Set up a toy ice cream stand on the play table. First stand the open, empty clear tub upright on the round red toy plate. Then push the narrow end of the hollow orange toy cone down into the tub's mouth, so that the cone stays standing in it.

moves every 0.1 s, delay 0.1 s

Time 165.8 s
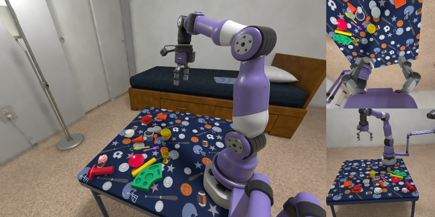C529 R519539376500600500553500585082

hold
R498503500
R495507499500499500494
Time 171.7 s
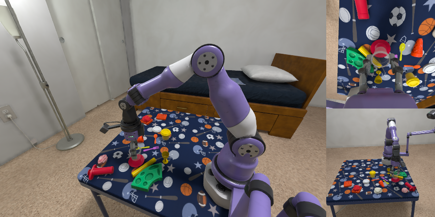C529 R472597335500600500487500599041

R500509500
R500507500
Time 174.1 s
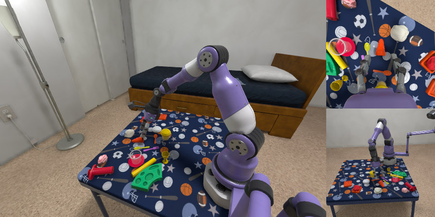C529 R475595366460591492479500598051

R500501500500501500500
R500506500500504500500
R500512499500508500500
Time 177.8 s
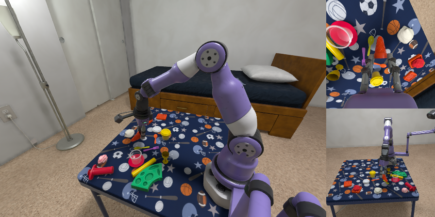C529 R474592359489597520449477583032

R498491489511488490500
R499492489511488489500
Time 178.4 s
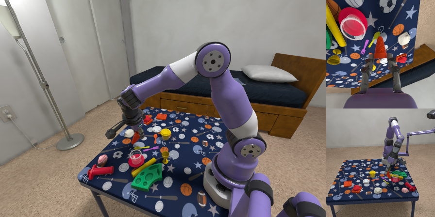C529 R474587351502590543423474558032

R499495487511489489500
R499494487511488489500
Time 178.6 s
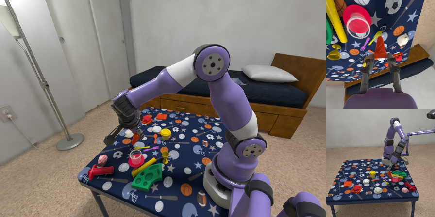C529 R473585348505586551416476549032

R499495487511488490500
R499495487511488490500
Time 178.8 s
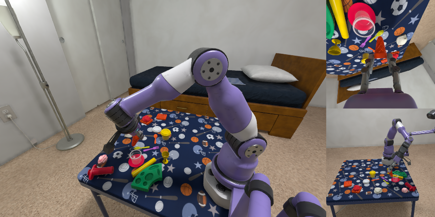C529 R473584345507581559410479539032

R499496486511488490500
R499497486511488490500
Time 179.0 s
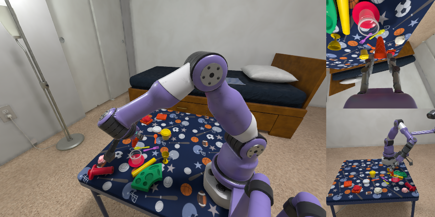C529 R473583342507575566406484529032

R499498486511488489500
R499500486510489490500
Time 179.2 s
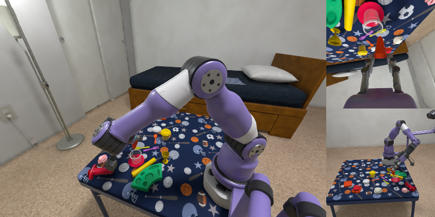C529 R473582339506568573402489518032

R499503488509491491500
R499504491507492493500
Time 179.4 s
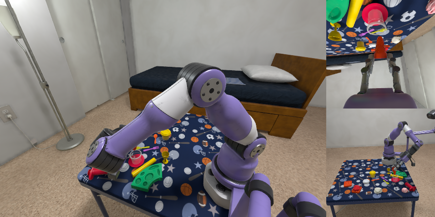C529 R472582336505562578401495510032

R500503495
R500502498501499499500
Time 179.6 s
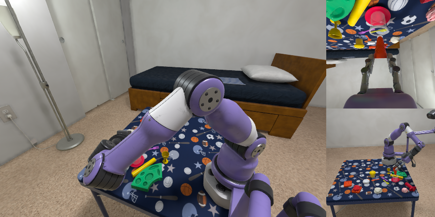C529 R472583334503558581400500504032

hold
R500500500
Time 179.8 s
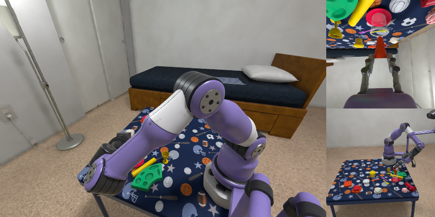C529 R472583334503558582400500504032

R500501500
R500506500
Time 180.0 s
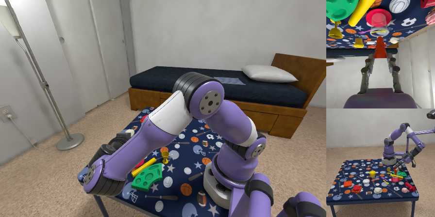C529 R472584334504558582400500504032

R501513500
R501519500
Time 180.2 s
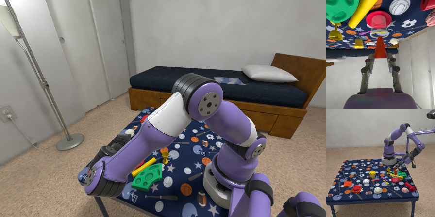C529 R472586334504557582400500504032

R500522500
R500519500
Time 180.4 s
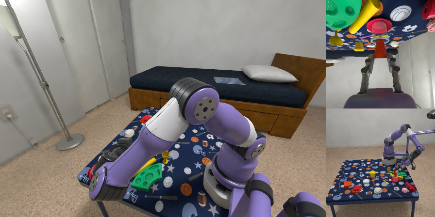C529 R472591334504557582400500504032

R500514500
R500509500
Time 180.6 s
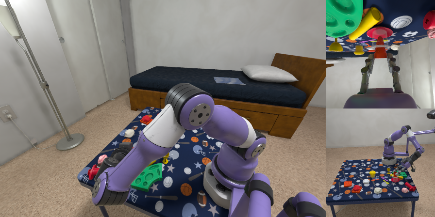C529 R472594334504557582400500504032

R500506500
hold
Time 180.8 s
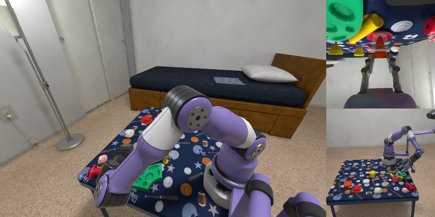C529 R472596334503557582400500504032

R500502499
hold
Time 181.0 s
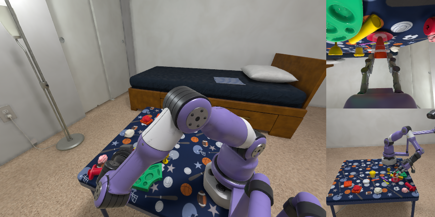C529 R472596334503557582400500504032

hold
R500500500500500500500
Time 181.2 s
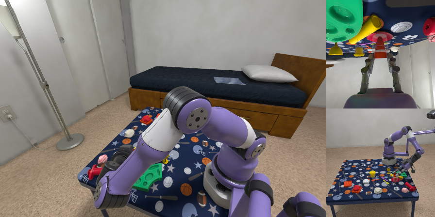C529 R472596334503557582400500504032

hold
hold
hold
R500500500500500500524
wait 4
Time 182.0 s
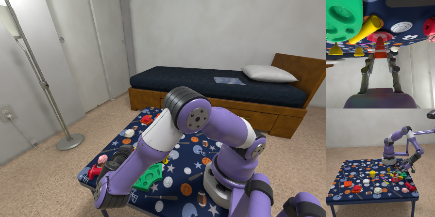C529 R472596334503557582400500504037

hold
hold
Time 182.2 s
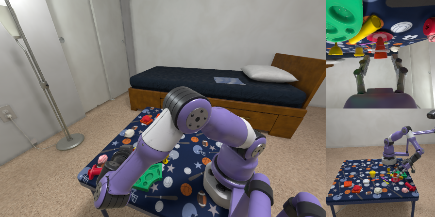C529 R472596334503557582400500504056

R500496498
R500492495499500500518
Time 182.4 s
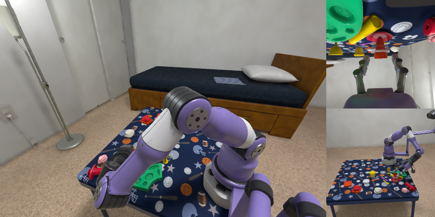C529 R472595334503557582400500504056

R499483491497500500500
R499473489494500500526
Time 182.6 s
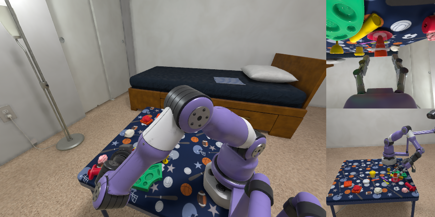C529 R472593332503558581400500504056

R500468489489500500500
R500467491485500501500
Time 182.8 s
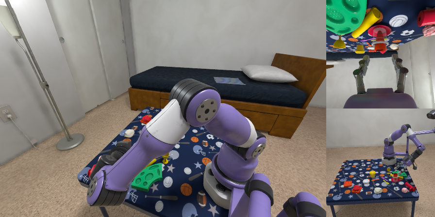C529 R472586329503563578400500504059

R499474495486500501500
R499483497489500500500
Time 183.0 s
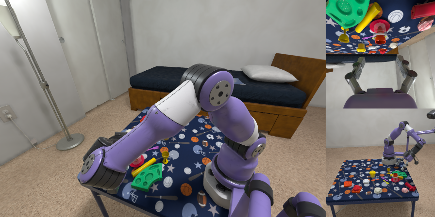C529 R472579328502572570400500504082

R500491499494500500500
hold
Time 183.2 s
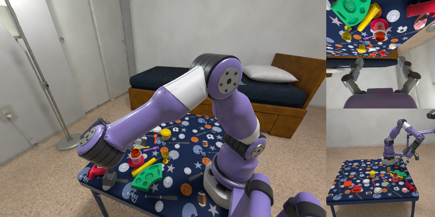C529 R472576327502577564400500504082

hold
hold
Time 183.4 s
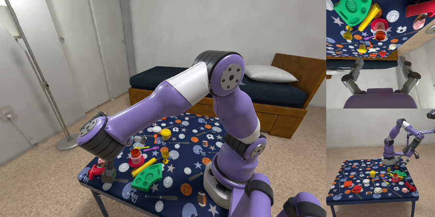C529 R472576327502577564400500504082

hold
hold
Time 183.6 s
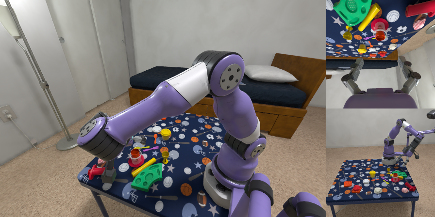C529 R472576327502577564400500504082

hold
hold
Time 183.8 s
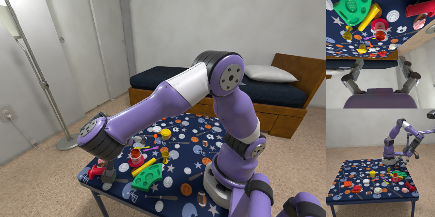C529 R472576327502577564400500504082

hold
hold
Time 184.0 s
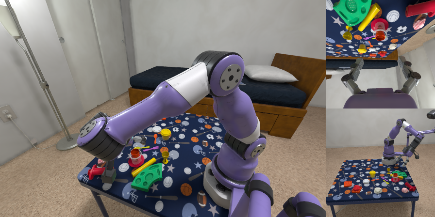C529 R472576327502577564400500504082

done
